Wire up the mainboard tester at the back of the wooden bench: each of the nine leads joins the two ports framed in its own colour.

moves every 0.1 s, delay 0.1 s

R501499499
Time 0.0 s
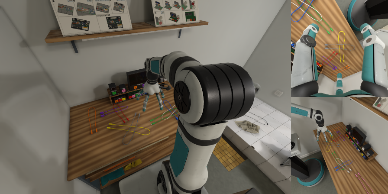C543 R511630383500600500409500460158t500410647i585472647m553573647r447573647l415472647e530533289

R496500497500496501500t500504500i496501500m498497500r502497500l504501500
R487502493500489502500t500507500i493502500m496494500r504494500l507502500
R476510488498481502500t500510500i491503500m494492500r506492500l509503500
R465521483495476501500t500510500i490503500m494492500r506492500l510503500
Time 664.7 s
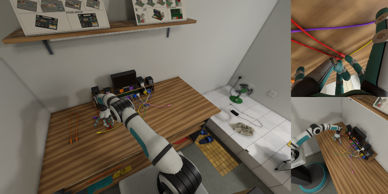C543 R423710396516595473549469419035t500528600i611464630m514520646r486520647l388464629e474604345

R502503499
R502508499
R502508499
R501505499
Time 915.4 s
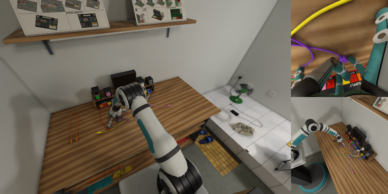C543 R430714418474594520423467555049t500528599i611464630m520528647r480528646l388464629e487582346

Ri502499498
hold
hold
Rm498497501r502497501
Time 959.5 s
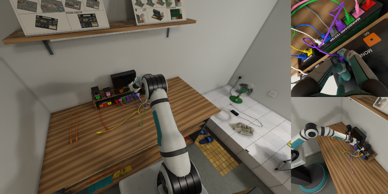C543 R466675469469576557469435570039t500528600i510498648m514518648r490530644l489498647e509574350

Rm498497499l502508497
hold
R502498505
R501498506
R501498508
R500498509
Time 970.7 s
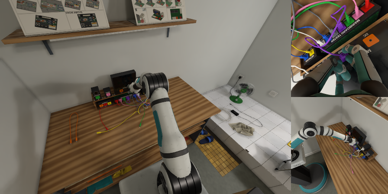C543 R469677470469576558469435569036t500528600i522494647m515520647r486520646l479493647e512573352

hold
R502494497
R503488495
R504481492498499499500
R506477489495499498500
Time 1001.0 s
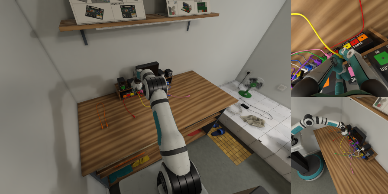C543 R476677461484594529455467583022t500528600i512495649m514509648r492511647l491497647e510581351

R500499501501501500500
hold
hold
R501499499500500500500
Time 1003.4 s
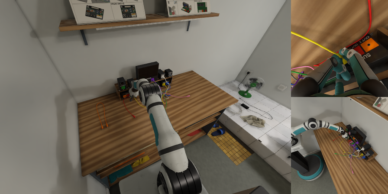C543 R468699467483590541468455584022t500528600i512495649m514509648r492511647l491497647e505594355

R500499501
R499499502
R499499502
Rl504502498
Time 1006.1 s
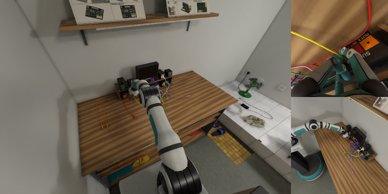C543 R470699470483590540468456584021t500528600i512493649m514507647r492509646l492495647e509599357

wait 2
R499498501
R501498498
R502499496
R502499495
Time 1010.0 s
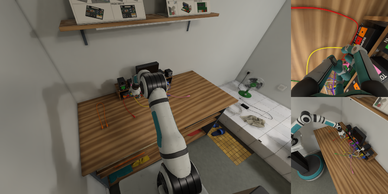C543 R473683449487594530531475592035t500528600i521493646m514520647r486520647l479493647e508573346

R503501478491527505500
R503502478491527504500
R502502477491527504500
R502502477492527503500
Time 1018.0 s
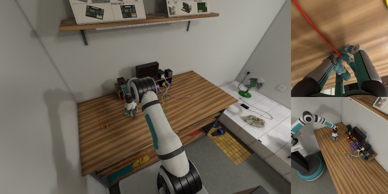C543 R470703411510599489566485427022t500528599i521493646m510511647r491511647l479493647e498578345

R501488499
R501487499
R501491499
hold
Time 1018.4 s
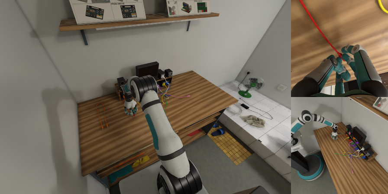C543 R470699411510599489566485427022t500528600i521493646m510511647r491511647l479493647e498576344

hold
R501497500500496501500
R501495501500491502500
R501493503500487502500
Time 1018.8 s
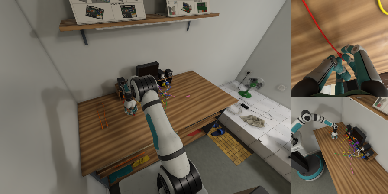C543 R470698411510599489568485428022t500528599i521493647m510511647r491511647l479493647e498575343

R501493504500485503500
R501492505500483503500
R502492506500483503500
R501493507500483503500
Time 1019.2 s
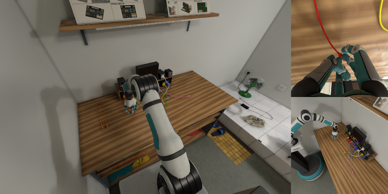C543 R470695413508599491583488445022t500528600i521493646m510511647r491511647l479493647e499574343

R501493507501483503500
R501493507501483503500
R501493507501483503500
R501493508501483502500
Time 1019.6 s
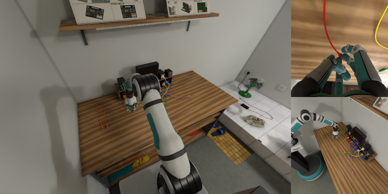C543 R470692417506600494595493471022t500528599i521493646m510511647r491511647l479493647e500573343

R501493509501483502500
R501493509501483502500
R501493509502484502500
R500493509502484502500
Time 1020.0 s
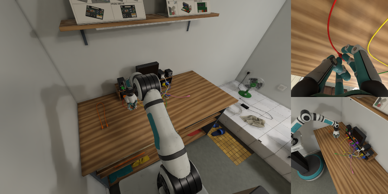C543 R470690421504600496600495493022t500528599i521493646m510511647r491511647l479493647e501573343

R500493509502483502500
R501494509502483502500
R501494509502483502500
R501494509502483502500
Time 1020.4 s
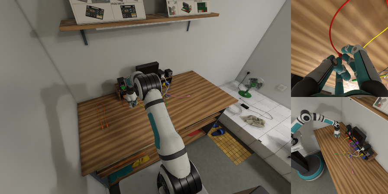C543 R469688425501600500598498521022t500528599i521493646m510511647r491511647l479493647e502573343

R501494510502483501500
R501494510502483501500
R500494509502483501500
R500494510502483501500
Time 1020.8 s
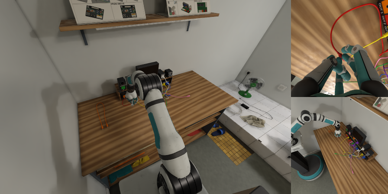C543 R469686429500600503591499542022t500528599i521493646m510511647r491511647l479493647e503574344

R501494510503483500500
R501495510503483500500
R500494510503483501500
R500495510502483500500
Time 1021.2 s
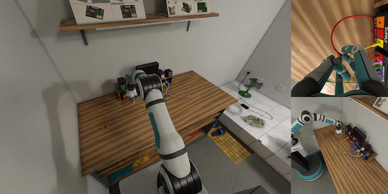C543 R469683435498600507575497567022t500528599i521493646m510511647r491511647l479493647e503574345

R501495510503483500500
R500495510503483500500
R500494510503483500500
R500495510503483499500
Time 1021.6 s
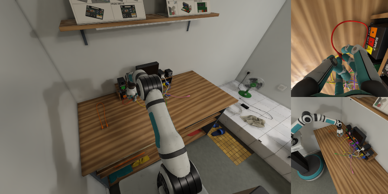C543 R468682439496599509558495581022t500528599i521493646m510511647r491511647l479493647e504576346

R501495510503483499500
R500495510504483499500
R500495510504483500500
R500496510504483499500
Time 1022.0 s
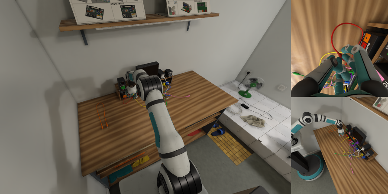C543 R468680444494599513535490593022t500528600i521493646m510511647r491511647l479493647e504577347

R500496511504483499500
R499496510504483499500
R500496510504484498500
R500496510504484498500
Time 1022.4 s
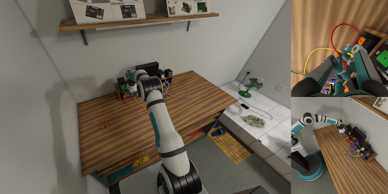C543 R467678449492598517507484598022t500528599i521493647m510511647r491511647l479493647e504579348

R499497510503483498500
R499497510504483498500
R499498510504483498500
R499499510504483498500
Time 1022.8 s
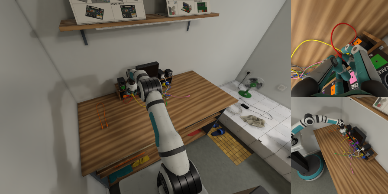C543 R467678454490598520481478596022t500528600i521493646m510511647r491511647l479493647e504582350

R498500510504484498500
R498500507504487498500
R499500504503491498500
R500499501501495499500
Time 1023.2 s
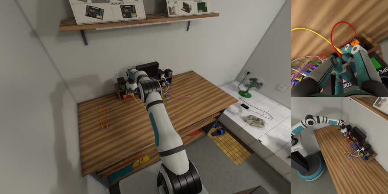C543 R465678458489597523460475588022t500528599i521493646m510511647r491511647l479493647e504585351

R500499500
hold
hold
hold
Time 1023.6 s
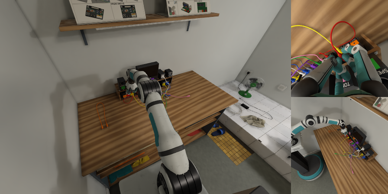C543 R465678458489597523458475587022t500528599i521493646m510511647r491511647l479493647e504586352

hold
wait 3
R499513498501500501500
R497528498502500501500
R495535499503499501500
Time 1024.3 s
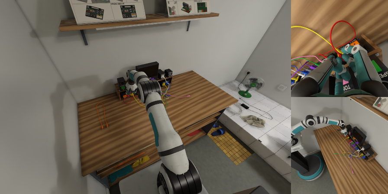C543 R468682457488596524458474587022t500528599i521493646m510511647r491511647l479493647e508586351

R494532501503499501500
R494527502503500501500
R494523504502500501500
R495517505501500501500
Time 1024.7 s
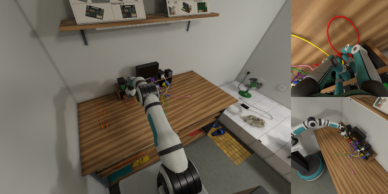C543 R462695459487595527458470586022t500528600i521493646m510511647r491511647l479493647e502593354

R496512505
R498505504
R499501503
R499498503
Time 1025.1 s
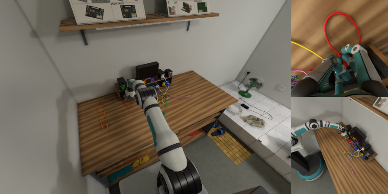C543 R460700461487595527458469585022t500528599i521493646m510511647r491511647l479493647e501600355

R499499503
R499498503
hold
R500499501
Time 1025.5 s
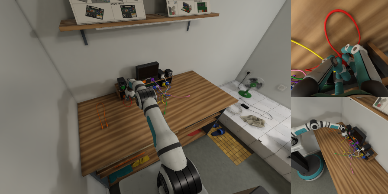C543 R459700463486595528458469585022t500528600i521493646m510511647r491511647l479493647e500602356

R500499501
R500499501
hold
hold
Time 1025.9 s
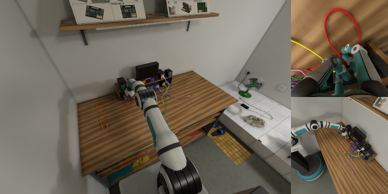C543 R459700463487595527458469586022t500528599i521493647m510510647r491511647l479493647e500603356

hold
hold
R500497500
hold
R501497500
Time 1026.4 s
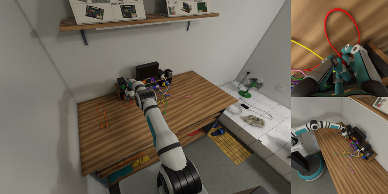C543 R459700463487595527458470586022t500528600i521493646m510510647r491510647l479493647e500604356

R501497500
hold
R500498501
hold
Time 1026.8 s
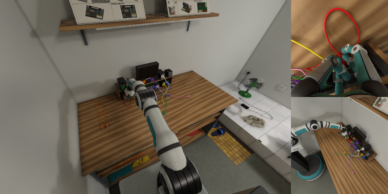C543 R459699463487595527458469585022t500528599i521493646m511510647r491510647l479493646e500603356

R500499501
hold
hold
hold
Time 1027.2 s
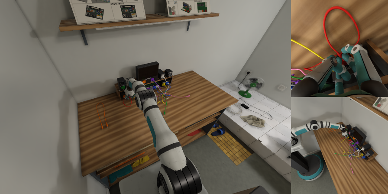C543 R459699464486595528458469585021t500528600i521493646m511509647r491510647l479493647e500604357

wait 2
Rt500500499i496501500m503504500r497504500l504501500
hold
Rt500500501
Rm502504500r497504500
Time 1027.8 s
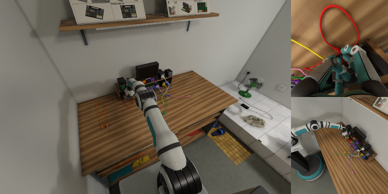C543 R458699464486595528458469585025t500528599i518494647m512512647r489513647l482494647e500604357

Rm501505500r498505500
Rm501505500r498505500
Rm501505500r498505500
Rt500500499m502505500r498505500
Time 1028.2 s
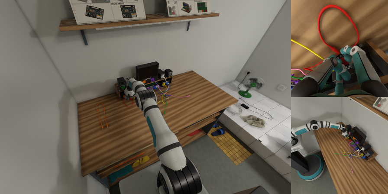C543 R459699464486595528458469585031t500528600i517494646m514516647r487517647l483494646e500604356

Rt500500498r498505499
Rt500500499m503506500
Rm503506501r498506500
Rt500500501m503507501r497508502
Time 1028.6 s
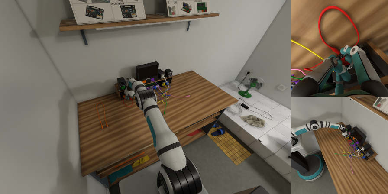C543 R459700464486595528458469585035t500528599i517494646m515520646r486519645l483494646e500604357

Ri495502500m498501501r504497500l505502500
Rt500500501m495497500
Rm495497501r503496501
Ri497501500m495498500r503496500l503501500
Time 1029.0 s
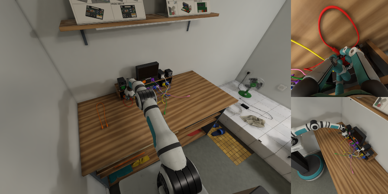C543 R459700464486595528458469585034t500528600i515495647m515520646r487518645l485495647e500604357

Rm495497500r502496500
Rm496497500r502496500
Rt500500499m497496500r500499501
Rm500498500
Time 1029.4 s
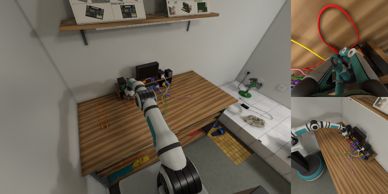C543 R459699464486595528458469585026t500528600i512496647m509516647r490514646l488496647e500604356

Rt500499500m502499500
Rt500500501r499501500
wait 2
R504499493499497499500
R508499487497494498500t500500499
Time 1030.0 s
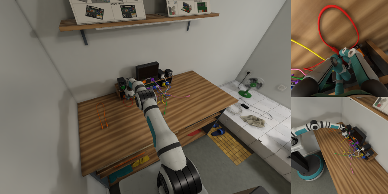C543 R459699464486595528458469585027t500528600i512496647m510514647r489515646l488496647e500604356

R511500487495490498500t500500498
R511504489493487497500t500500499
R511506493493486496500
R510507496494487495500t500500501
